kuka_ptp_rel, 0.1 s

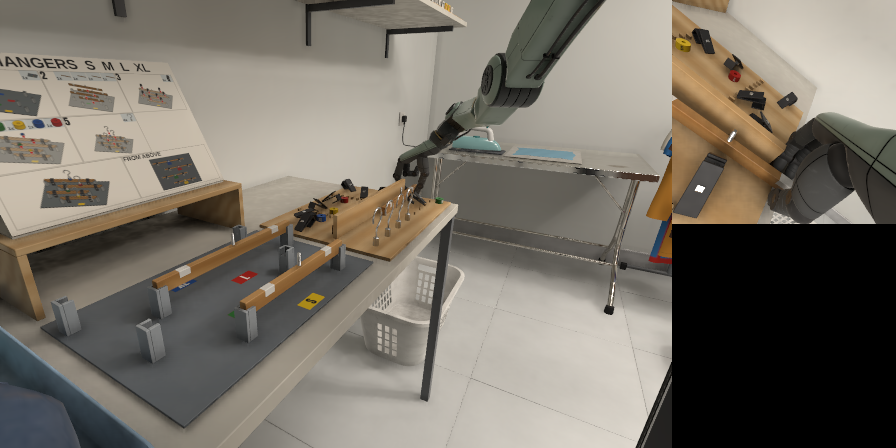R joints 45 45 35 36 -66 -75, 647 -395 31, 1 0 -100, 95 32 1, 24, tips 19 35 149, 31 78 150, 8 77 150, -13 49 80. Torso joints 683. Base. Camera -43 576 346, 68 -64 -36, -68 -73 2

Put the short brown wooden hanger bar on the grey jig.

GRIP(16.6)
SET_thumb({thumb_x 0.0, thumb_y 3.0, thumb_z 0.0})
SET_index({index_x -0.1, index_y -3.4, index_z -0.1})
SET_middle({middle_x 0.0, middle_y -4.0, middle_z 0.0})
